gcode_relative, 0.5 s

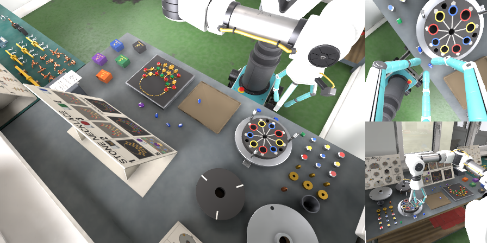R 456 134 118, -1 -1 -100, 33 -94 0, 25, tips 0 -19 199, 16 10 200, -16 10 199. Base. Camera 898 60 668, -37 -29 -88, -51 86 -7

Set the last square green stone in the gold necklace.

G91 G1 X0.5 Y90.3 Z-53.0 A0.0 B0.0 C9.7 S24.7
